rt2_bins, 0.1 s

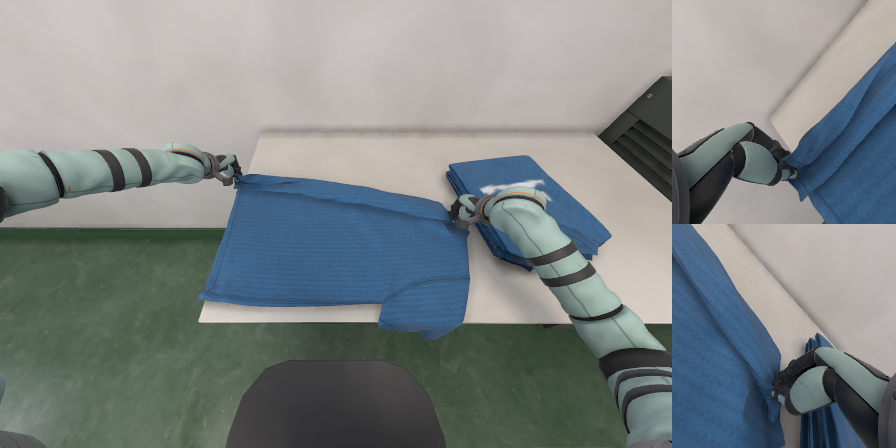R 528 -330 21, 5 0 -100, 100 -5 5, 0, tips 15 38 102, 19 47 105, 7 44 104. L 672 299 41, 18 -3 -98, -97 13 -18, 0, tips 13 -35 105, 19 -44 106, 3 -38 105. Base. Head 0 45. Camera 161 0 518, 58 0 -82, 0 -100 0

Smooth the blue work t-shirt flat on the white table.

0 128 128 128 128 128 128 255 128 128 128 128 128 128 128 128 128 128 128 128 128 128 128 255 128 128 128 128 128 128 128 128 128 128 128 128 128 128
